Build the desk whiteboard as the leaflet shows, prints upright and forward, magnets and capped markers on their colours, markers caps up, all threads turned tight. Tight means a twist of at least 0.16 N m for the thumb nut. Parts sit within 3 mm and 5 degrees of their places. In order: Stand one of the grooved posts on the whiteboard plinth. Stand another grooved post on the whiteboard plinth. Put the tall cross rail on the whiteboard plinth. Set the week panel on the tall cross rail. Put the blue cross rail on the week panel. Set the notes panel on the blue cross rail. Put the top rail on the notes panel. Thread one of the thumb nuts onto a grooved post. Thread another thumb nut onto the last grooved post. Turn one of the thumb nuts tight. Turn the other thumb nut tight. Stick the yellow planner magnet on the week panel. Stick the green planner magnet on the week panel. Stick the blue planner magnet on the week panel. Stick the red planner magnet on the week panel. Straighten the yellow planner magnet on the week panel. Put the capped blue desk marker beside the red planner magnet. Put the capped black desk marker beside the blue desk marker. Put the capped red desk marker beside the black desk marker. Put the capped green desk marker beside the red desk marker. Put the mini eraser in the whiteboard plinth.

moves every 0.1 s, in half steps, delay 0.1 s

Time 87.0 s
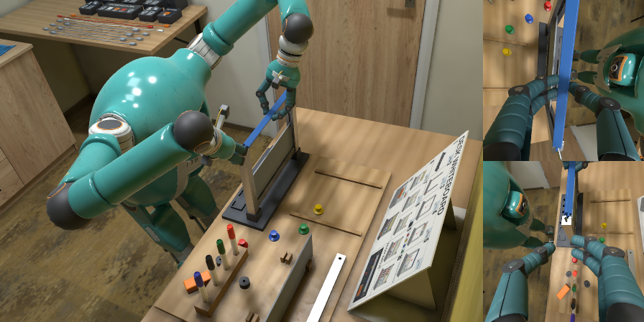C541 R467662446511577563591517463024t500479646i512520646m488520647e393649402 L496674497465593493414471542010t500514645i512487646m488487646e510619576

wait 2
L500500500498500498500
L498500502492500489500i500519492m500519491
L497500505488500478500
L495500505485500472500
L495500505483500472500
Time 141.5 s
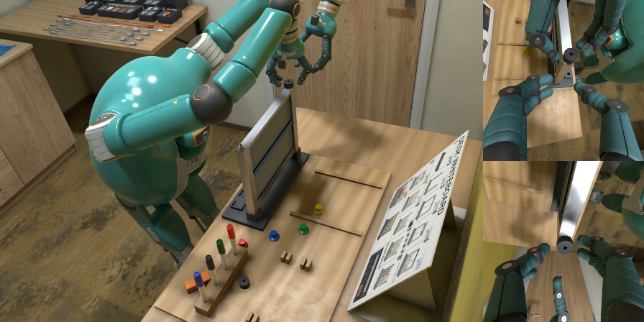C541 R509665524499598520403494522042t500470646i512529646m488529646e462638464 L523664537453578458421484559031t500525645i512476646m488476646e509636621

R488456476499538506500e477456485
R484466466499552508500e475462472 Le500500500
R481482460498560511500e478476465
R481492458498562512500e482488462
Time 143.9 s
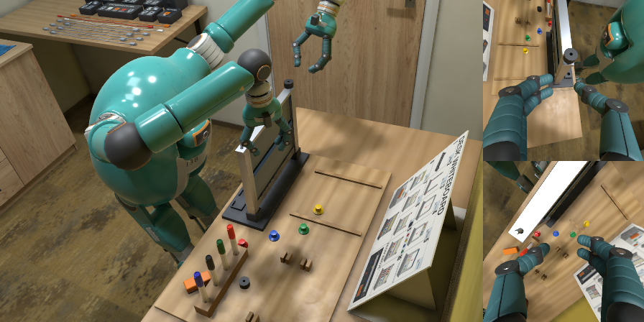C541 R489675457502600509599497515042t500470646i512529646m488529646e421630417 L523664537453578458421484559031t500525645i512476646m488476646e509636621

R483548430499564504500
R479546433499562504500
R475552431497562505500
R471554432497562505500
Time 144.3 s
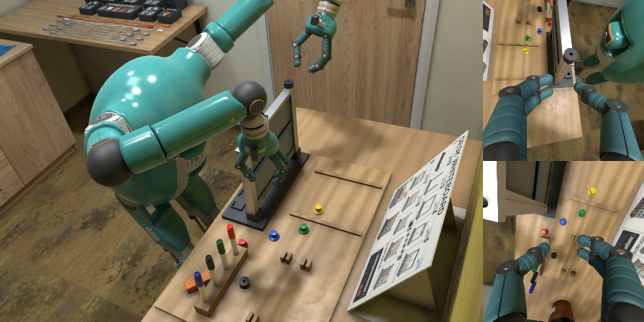C541 R485686441502600507595501467042t500470646i512529646m488529646e413635411 L523664537453578458421484559031t500525645i512476646m488476646e509636621

R469558432497564505500
R465562433496564503500
R461564433496562501500e448516482
R459566436498562500500e451514486
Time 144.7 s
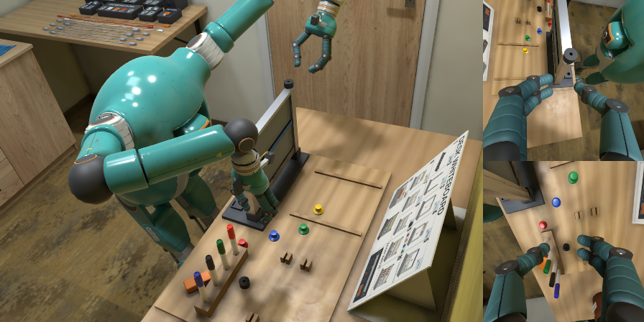C541 R477699426502600504568502427042t500470646i512529646m488529646e402640406 L523664537453578458421484559031t500525645i512476646m488476646e509636621

R458568442498562502500
R460570452496562503500
R464574465496558501500
R474578480498542500500
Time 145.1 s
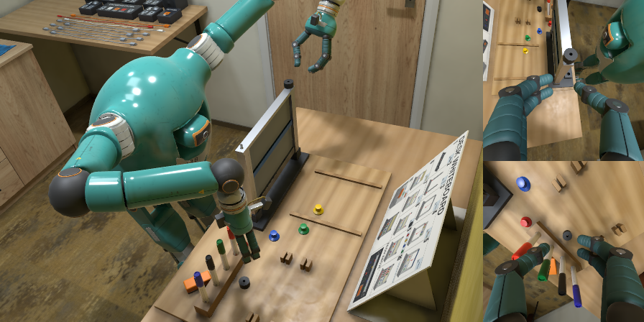C541 R468715414501600501527501404042t500470646i512529646m488529646e394644403 L523664537453578458421484559031t500525645i512476646m488476646e509636621

R484574490498524500500
R494556499498510500500
R498532502
R500514500
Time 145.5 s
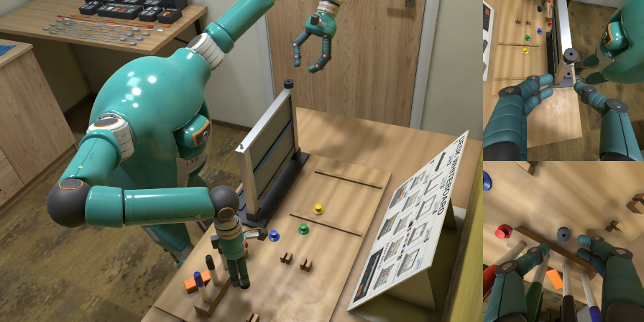C541 R465729412501600499510499401042t500470646i512529646m488529646e394648402 L523664537453578458421484559031t500525645i512476646m488476646e509636621

hold
hold
Rt500501500
R502506502502502500500t500503499i500499500m500499500
R504516501t500508498i500495499m500495499
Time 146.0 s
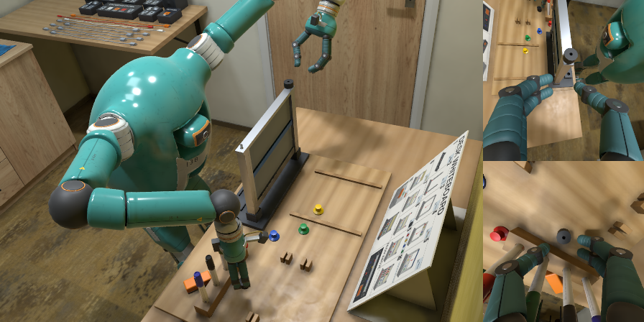C541 R465730412501600500510499401042t500470646i512529646m488529646e394649402 L523664537453578458421484559031t500525645i512476646m488476646e509636621

R506530499t500503499i500498500m500498500e516504501
R506538499t500508498i500494499m500494499
R504530501500500500500t500497501i500501501m500501501
R500522500
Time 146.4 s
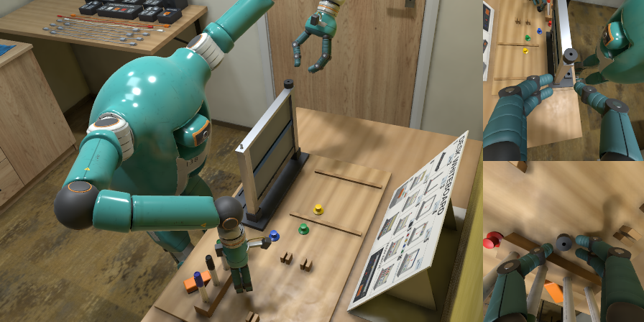C541 R466737412501600500510500400031t500477644i512525646m488525646e397650402 L523664537453578458421484559031t500525645i512476646m488476646e509636621

hold
hold
hold
hold
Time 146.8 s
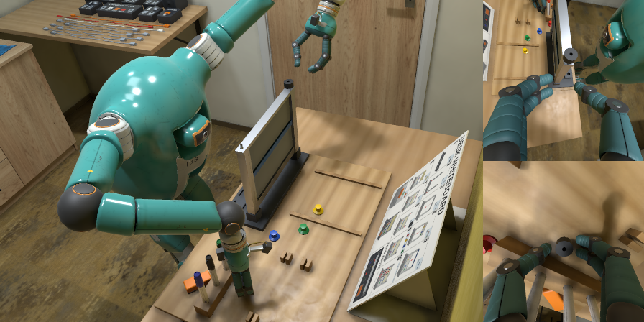C541 R466738412501600500509500400037t500473645i512527647m488527647e398651402 L523664537453578458421484559031t500525645i512476646m488476646e509636621

Rt500504500i500495500m500496500
Rm500495500
Rt500504500i500494500m500495500
Rt500504500i500494500m500495500
Rt500504500i500495500m500495500
Rt500504500i500494500m500495500
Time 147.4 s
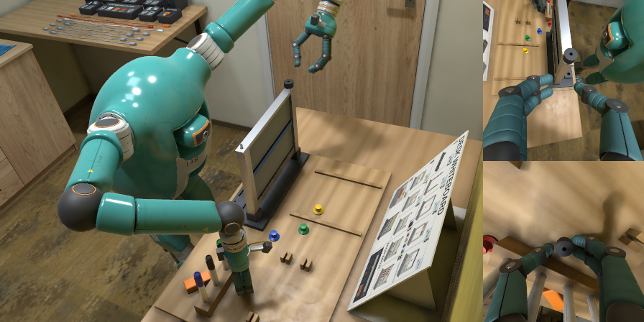C541 R466738412501600500509500400026t500478645i512520647m488521647e398651402 L523664537453578458421484559031t500525645i512476646m488476646e509636621

Rt500504500i500494500m500495500
Rt500499500i500499500m500495500
Rt500503499i500497499m500498499
Rt500509497i500493497m500494498
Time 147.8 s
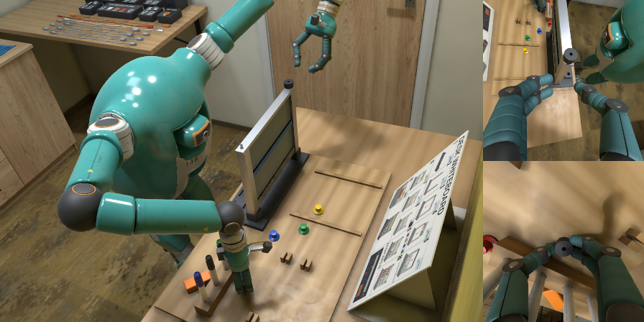C541 R466738412501600500509500400022t500478646i512517647m488517647e398651402 L523664537453578458421484559031t500525645i512476646m488476646e509636621

Rt500516494i500488495m500491496
Rt500517493i500487495m500489495
Ri500487495m500488496
Rt500516494
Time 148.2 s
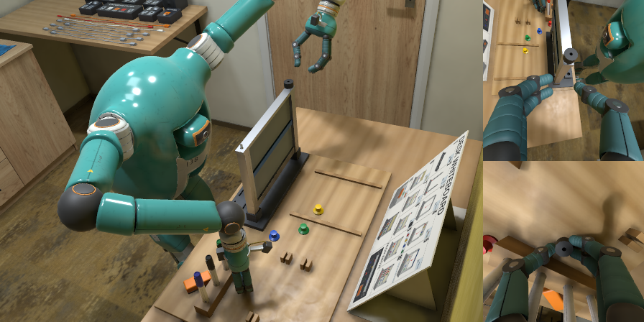C541 R466738412501600500509500400018t500481645i512516647m488516646e398651402 L523664537453578458421484559031t500525645i512476646m488476646e509636621

Rm500489496
hold
hold
R500486500 L500500500507490503500t500507500i500493500m500493500
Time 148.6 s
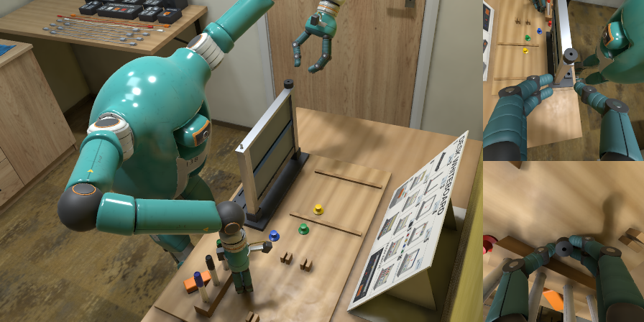C541 R466738412501600500509500400018t500481645i512516647m488516646e398651402 L523664537453578458421484559031t500525645i512476646m488476646e509636621

R502468500500498500500 L498498500513478508500
R506440499500492500500 L496498501527458514500
R508418499498482498500 L494498501538442520500
R514414502497464496500 L494496499542432524500
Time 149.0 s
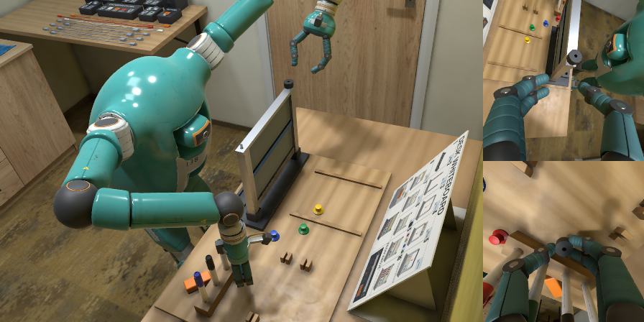C541 R468726412502600500516499401018t500481645i512516647m488516646e395647402 L523664537458581460410467528045t500531645i512469647m488470646e508635621

R519426507495446497500 L493498497545426525500e493480493
R518438513494440499500e505478507 L495498497545424525500
R513450520492440499500e505480507 L495496495542424524500
R508458525491440497500e501484506 L495494493540422522500
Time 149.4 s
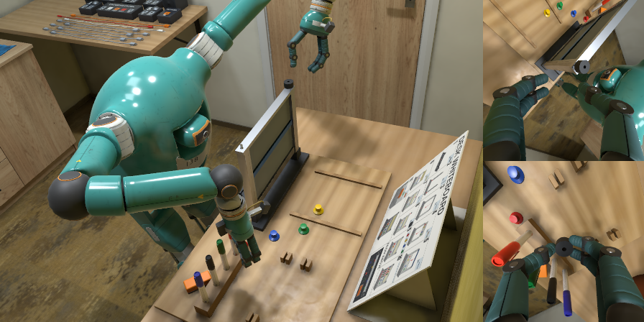C541 R471711415505600496556494418018t500481645i512516647m488516646e395643404 L522663536464586465420452464045t500532645i512469647m488469646e507630620

R504466528492440499500e501490504 L495496493540420522500
R505460530491440497500e499488504 L492492489538418520500
R503468530492440499500e501488504 L494496489537418518500e499484484
R503466530492440499500 L494492487535418517500e503490483
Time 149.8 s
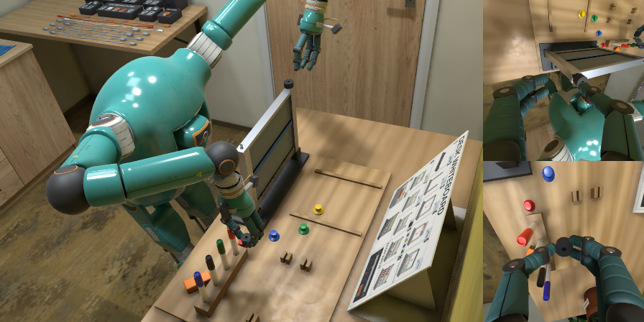C541 R472704421509599493587489452018t500481645i512516647m488516646e395640405 L521662534471591471466461414045t500532645i512469647m488469646e506626617

R503466530492440499500 L494494487533416517500e505490481
R503466528492440499500 L492494487533416515500e503488481
R503462528490440500500 L490492485531416515500e502486477
R500464524488440502500 L487490484531414513500e500486478
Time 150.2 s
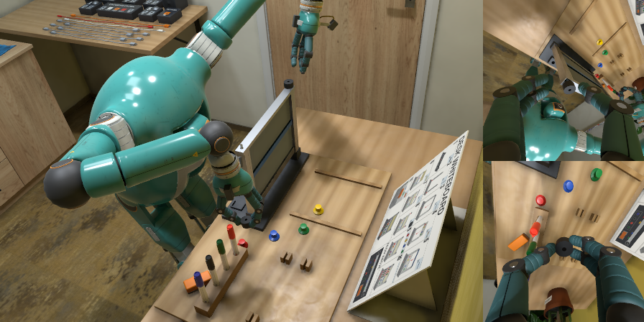C541 R473696428513599491599487497018t500481645i512516647m488516646e395638406 L519660531477594477530484406045t500532645i512469647m488469646e506623613

R500460524488440502500 L486488486528414512500e500486478
R500460522488442502500 L482488487526414508500e501488482
R500458522486442502500 L479488485525412506500e499486480
R497458521486442502500 L478488487523412506500e499488480
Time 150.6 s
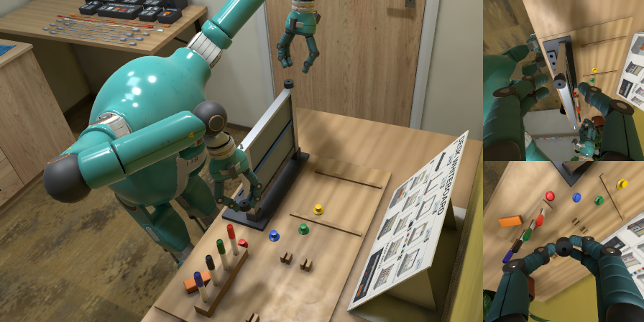C541 R473687433517598488590490543018t500481645i512516647m488516646e396635407 L515658528484597483583504444045t500532645i512469647m488469646e506620608

R497458521486442502500 L478490487521412505500e497486480
R497456519484442503500 L482490489521412503500e497486480
R497458521484440503500 L484494490518410501500e495484481
R497462521485442505500 L489500494516408499500e497490484
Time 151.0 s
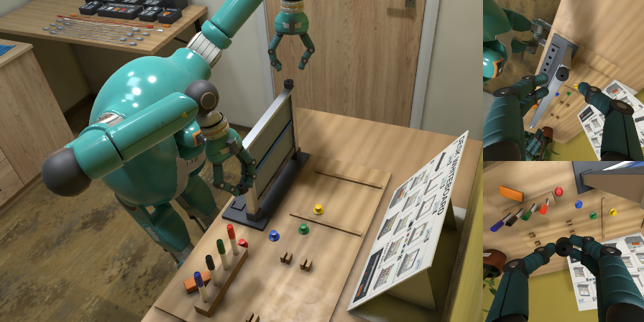C541 R472677437521597485562498578018t500481645i512516647m488516646e396632409 L511656526491599489599510509045t500532645i512469647m488469646e505617604

R498464523483442505500 L491502495516410497500e497490484
R500468524481442505500 L495510497514412498500e501494484
R500472524481442505500 L497514496512418496500
R500474526481442505500 L498528498510440496500
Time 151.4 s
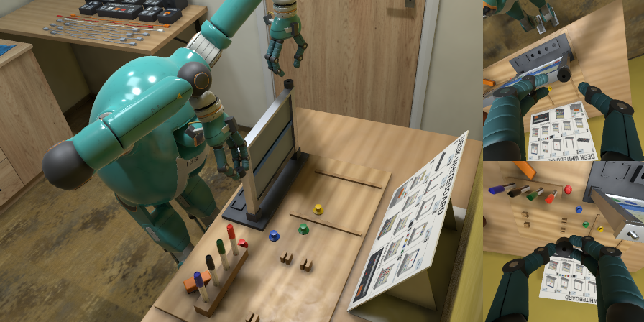C541 R472670442525595482522512597018t500481645i512516647m488516646e397629410 L510658525499600496573504569045t500532645i512469647m488469646e505615600

R498478527481444507500 L498540500506464497500
R499480529479444507500 L500534500502482500500
R501480530479444505500 L500520500
R501484530479444505500 L498510500
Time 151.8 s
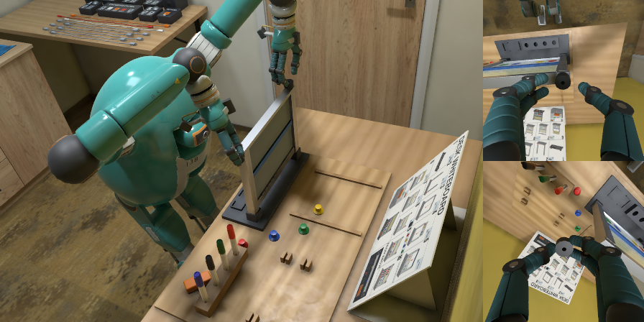C541 R472665448529593479478528594018t500481645i512516647m488516646e401627412 L510664525500600499560501580045t500532645i512469647m488469646e506616600

R499486531477444508500e514486512
R499488533477444508500e514486512 L500500500
R501490532477444508500e518490511
R501490532477444508500e516490510
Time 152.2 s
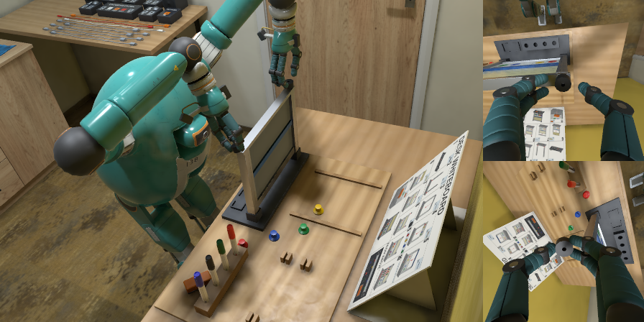C541 R472662455533591476440540570018t500481645i512516647m488516646e404625414 L510665525500600499560501580045t500532645i512469647m488469646e506616600

R499490533477444508500
R499490533477444506500
R501494530477446508500
R502504526481454507500
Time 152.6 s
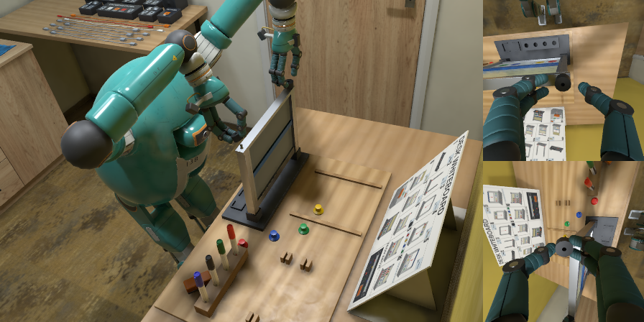C541 R472660462538589476416545530018t500481645i512516647m488516646e408623416 L510665525500600499560501580045t500532645i512469647m488469646e506616600

R502516522485462505500
R500520512492478501500
R499516504498494500500
R500508500
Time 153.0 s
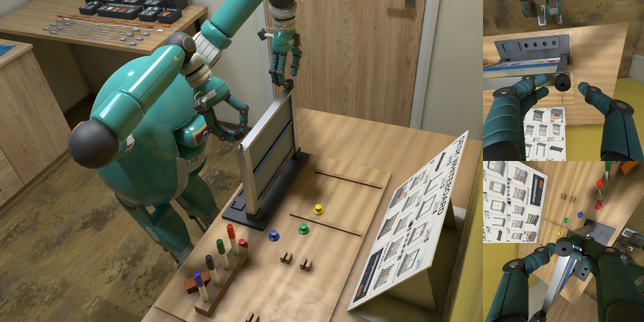C541 R472664465541588476411544511018t500481645i512516647m488516646e410624416 L510665525500600499560501580045t500532645i512469647m488469646e506616600

R500504500500500500500
hold
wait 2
R500502498
R500506498502500502500
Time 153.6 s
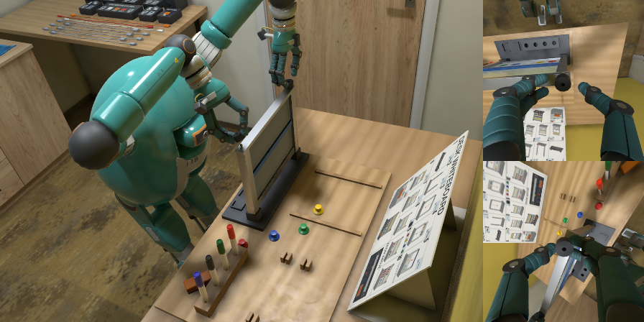C541 R472664465541588476411544511018t500481645i512516647m488516646e410625416 L510665525500600499560501580045t500532645i512469647m488469646e506616600

R498508498503500504500
R497508496e494500499
R499510496500500502500e493500497
R498508498502498502500
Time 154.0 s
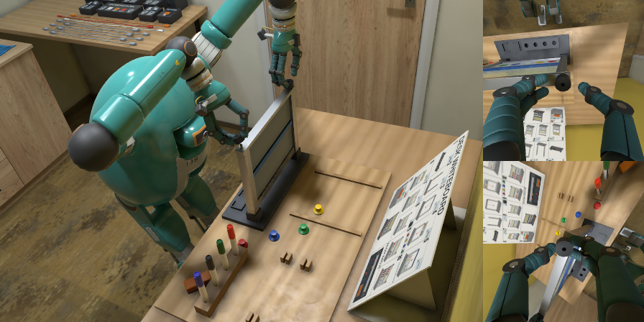C541 R472666465539589477410543512018t500481645i512516647m488516646e409625415 L510665525500600499560501580045t500532645i512469647m488469646e506616600

R500508500
R500510500500500502500
R500506500
R500506500
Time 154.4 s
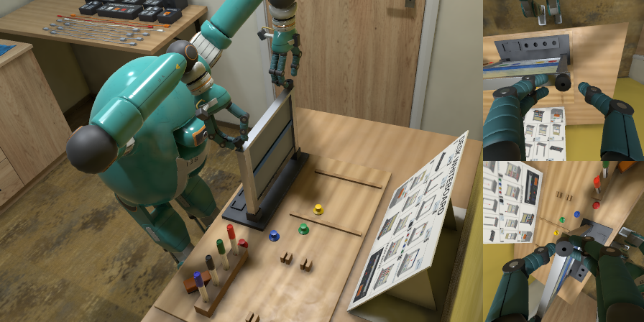C541 R472668465539590478410542512018t500481645i512516647m488516646e409626415 L510665525500600499560501580045t500532645i512469647m488469646e506616600

R500506500
R500498500
hold
hold
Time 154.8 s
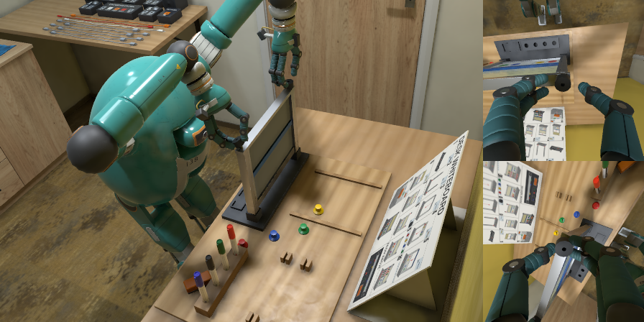C541 R472668465538590478410542512018t500481645i512516647m488516646e409626415 L510665525500600499560501580045t500532645i512469647m488469646e506616600

hold
hold
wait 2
R502500500500500498500
R504500497500500500500
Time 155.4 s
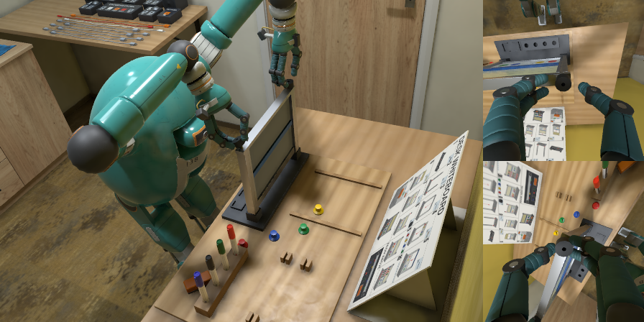C541 R472668465539590478410542512018t500481645i512516647m488516646e409626415 L510665525500600499560501580045t500532645i512469647m488469646e506616600

R506500497503500504500
R508502497508500511500
R507502495512500522500
R507502495515500530500
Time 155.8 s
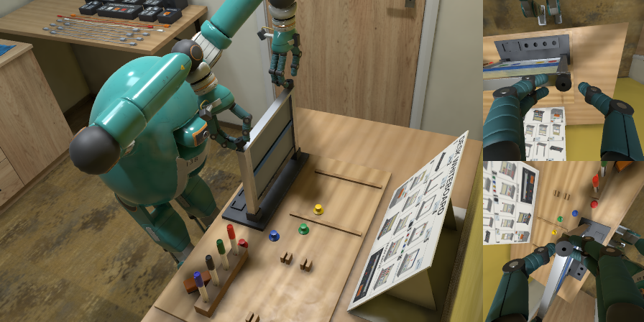C541 R473668464530594483406533514018t500481645i512516647m488516646e411627415 L510665525500600499560501580045t500532645i512469647m488469646e506616600

R508502497517500532500
R508502497519500531500
R505500495517500532500
R503502495514500526500
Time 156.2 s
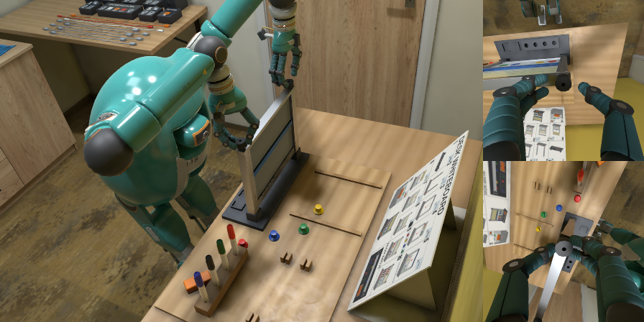C541 R474668464506600497402507517018t500481645i512516647m488516646e417630416 L510665525500600499560501580045t500532645i512469647m488469646e506616600

R502504500509500517500
R500506500503500508500
R498506500e498498500
R498506500e496496501
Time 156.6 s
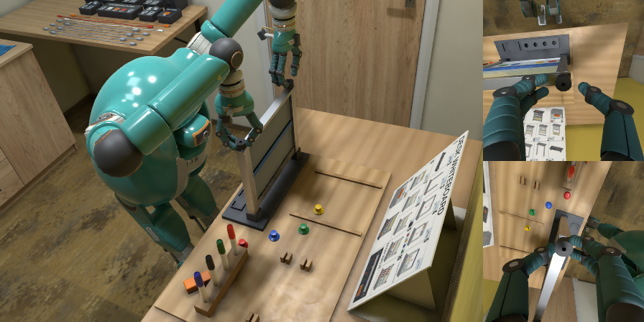C541 R474669464499600502401498517018t500481645i512516646m488516646e419631416 L510665525500600499560501580045t500532645i512469647m488469646e506616600

R500506500
R500500500
hold
hold
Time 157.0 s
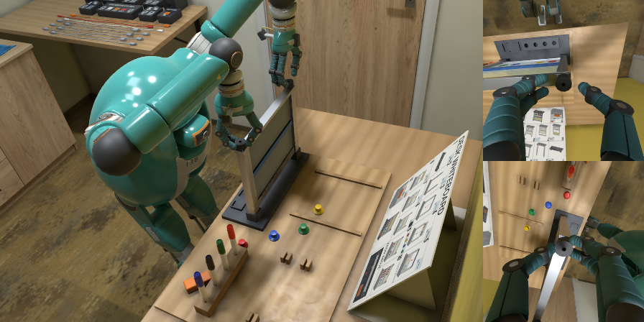C541 R474669464498600501401498517018t500481645i512516646m488516646e419630416 L510665525500600499560501580045t500532645i512469647m488469646e506616600

hold
hold
hold
L502512500500500498500t500496500i500504500m500503500
L502522500502500498500i500505500m500504500
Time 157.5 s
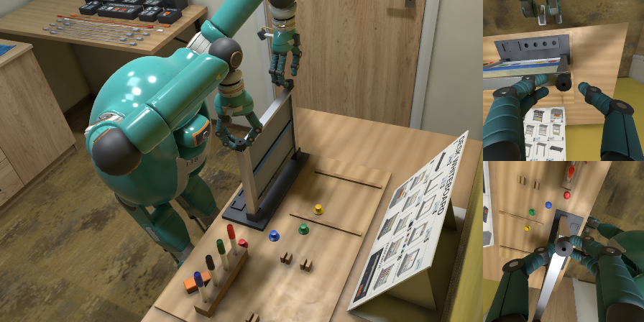C541 R474669464499600501401499517018t500481645i512516646m488516646e419630416 L510665525500600498560501580045t500532645i512469647m488469646e506616600

L502516500502500498500t500495500i500505500
L500506500t500495500i500505500m500504500
Lt500496500i500505500m500504500
Lt500496500i500505500m500504500
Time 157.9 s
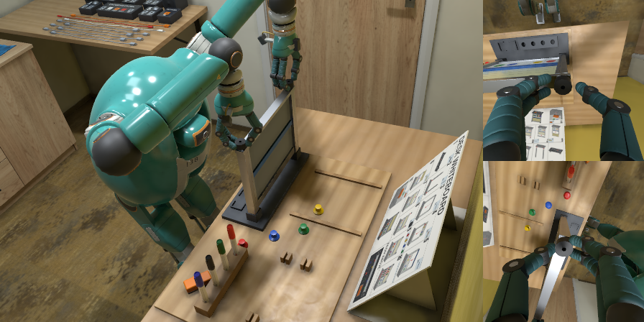C541 R474669464499600501401499517018t500481645i512516646m488516646e419630416 L510668525502600499560500580034t500526645i512475647m488474646e506617600

Lt500496500i500505500m500504500
Lt500496500i500505500m500504500
Lt500496500i500505500m500504500
Lt500496500i500505500m500504500
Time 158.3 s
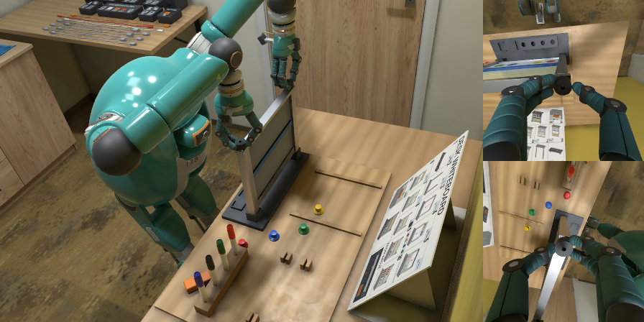C541 R474669464499600501401499517018t500481645i512516646m488516646e419630416 L510668525502600499560500580024t500521645i512481647m488478646e506617600

Lt500501500i500501500m500504500
Lt500501500m500504501
Lm500504501
Lm500504500
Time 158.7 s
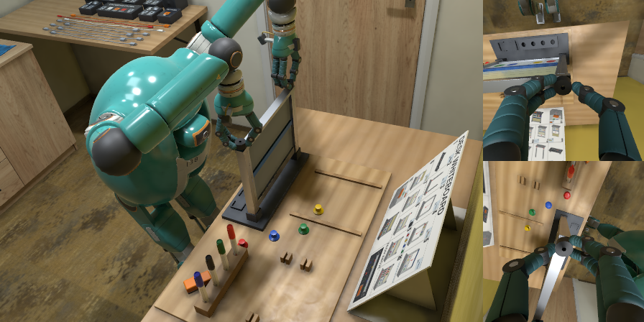C541 R474669464499600501401499517018t500481645i512516646m488516646e419630416 L510668525502600499560500580022t500521646i512482647m488482647e506617600

Lm500501500
Lt500489496i500508497m500508497
Lt500482493i500514495m500513495
Lt500486495i500511496m500510496
Lt500485494i500512496m500512495
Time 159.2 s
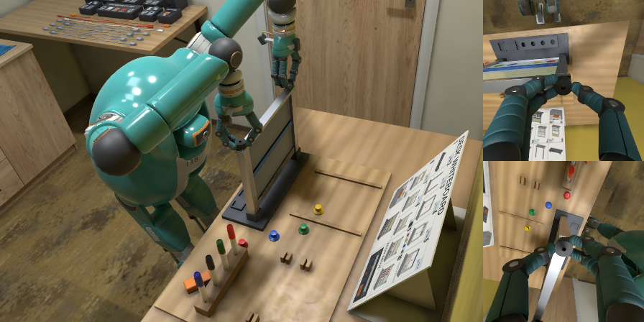C541 R474669464499600501401499517018t500481645i512516646m488516646e419630416 L510668525501600499560500580017t500519645i512484646m488485646e506617600

R502500498500508502500 L500500500500508500500t500481492i500515495m500515494
R502502498500546502500 L500500500500544500500i500515494
R500502500500586500500 L500500500500584500500i500515494m500515494
R500500500500604498500e483480505 L500500500498602500500t500481492e512514500
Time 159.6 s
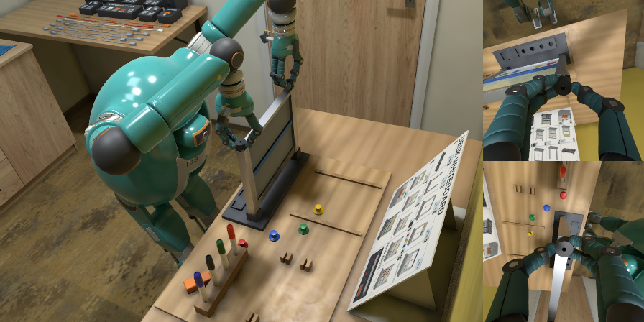C541 R474669463498600502413498549018t500481645i512516646m488516646e419629416 L510668525501600499583500556016t500519645i512484646m488485646e508619600

R500502500502608500500 L500500498498606500500
R500502500502606500500e483478507 L498500498500606500500
R500500500500606500500 L500500500500606500500
R500502500500608500500 L500500500498608500500e512516496
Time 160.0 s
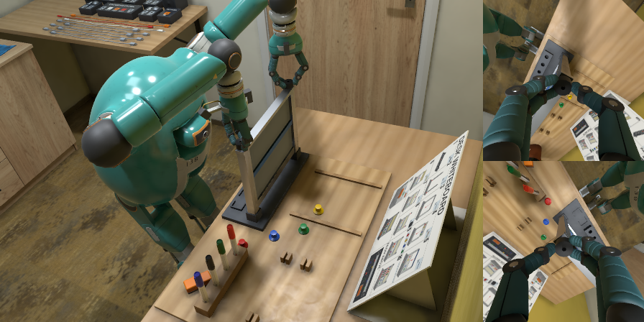C541 R474669463500600502476498597018t500481645i512516646m488516646e415624418 L510668525500600498598500479016t500519645i512484646m488485646e511623600

R500502500500608500500 L500500500498608500500
R500502500500608500500e485478510 L498500500500606500500
R500502500500608500500 L500500498500606500500
R500500500500608500500e488478512 L500500500500606500500e509512492
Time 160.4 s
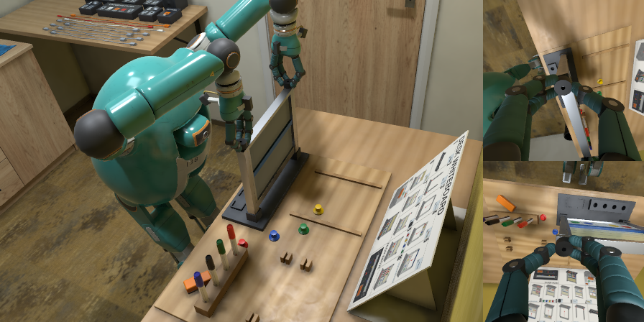C541 R474669464501600501555499583018t500481645i512516646m488516646e412620420 L510668525499600499551500414016t500519645i512484646m488485646e514627598

R500502500502606500500 L500500500498606500500
R500502500500606500500e490478514 L498500500498606500500
R500500500500608500500e497488509 L500500500500608500500
R500500500500610500500 L500500500500608500500
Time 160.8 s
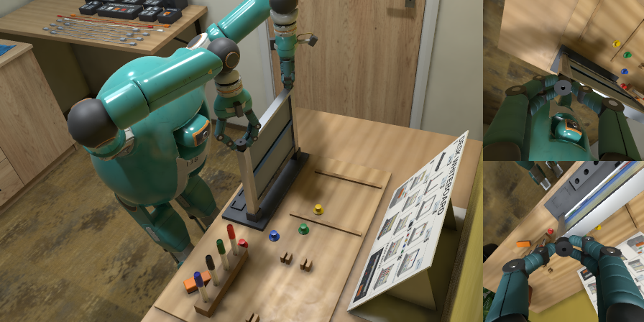C541 R474669464501600500599499517018t500481645i512516646m488516646e411616423 L510668525498600500473500404016t500519645i512484646m488485646e516630597

R500502500500608500500e500498502 L500500498500606502500
R500502500500608500500 L500500500500606500500
R500500500500608500500e504500501 L500500500498606500500e507514495
R502500500500608500500 L500500500498608502500
